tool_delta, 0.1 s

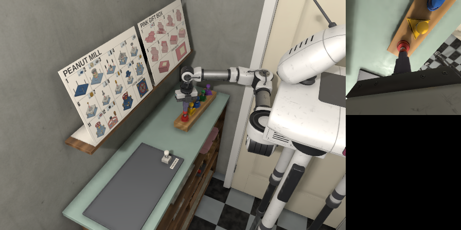R 78 895 1131, -1 100 1, 96 0 26, 0. Base. Camera 1015, 1 64 77, 100 -1 0

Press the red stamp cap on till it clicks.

R500500512499499500500 B500500500
